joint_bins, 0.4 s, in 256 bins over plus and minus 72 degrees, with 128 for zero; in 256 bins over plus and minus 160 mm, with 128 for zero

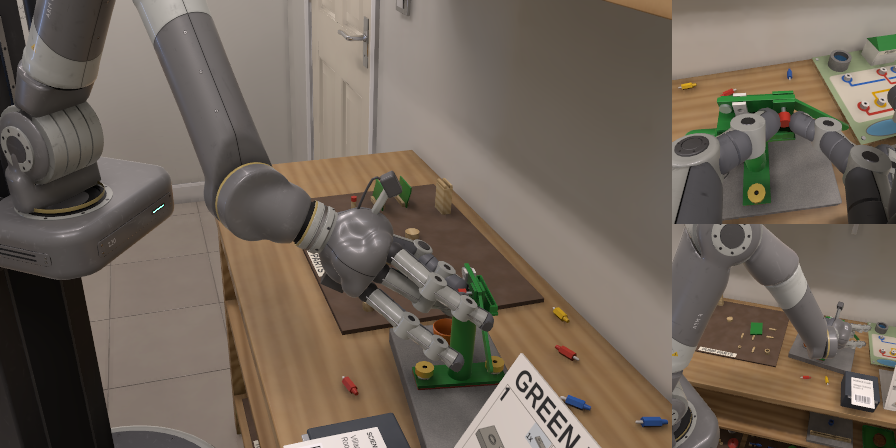R joints 10 23 -9 127 111 51 -73, 691 -48 201, 84 30 -46, 33 -94 -1, 7, tips 0 -15 176, 30 95 176, 0 14 178, -30 99 175. Torso joints 740. Camera 818 -793 675, -31 83 -46, 94 35 0

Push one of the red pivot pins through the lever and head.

128 128 128 128 128 128 128 0 128 128 128 128 128 128 128 128 128 128 128 128 128
